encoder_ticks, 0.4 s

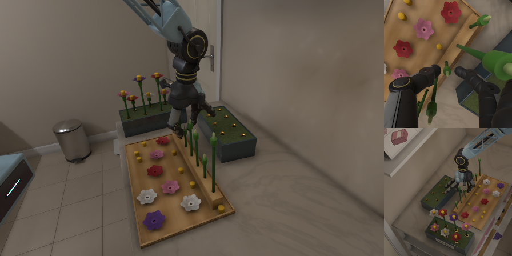R joints -21 30 8 106 6 45 -18, 609 329 123, -7 13 -99, 75 66 4, 27, tips 0 -26 176, 30 125 157, 0 24 178, -30 125 157. Torso joints 440. Camera 543 -266 479, 13 85 -51, 98 -18 -5
1807,2385,2138,3250,2120,2559,1845,27,0,-26,176,30,125,157,0,24,178,-30,125,157,440

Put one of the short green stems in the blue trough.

1807,2387,2138,3252,2120,2555,1844,0,0,-18,176,30,125,158,0,15,178,-30,125,158,440
